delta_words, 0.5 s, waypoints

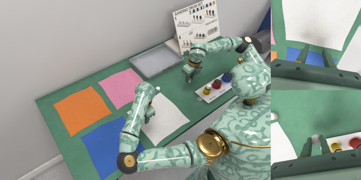R 316 867 821, -1 100 0, 82 1 57, 25. L 44 876 561, 1 100 0, 58 0 -82, 42. Base. Camera 958, 0 76 65, 100 0 0

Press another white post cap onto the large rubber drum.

R right 195 up 18 away 59 cw 16 close 10 L right 0 B500500500
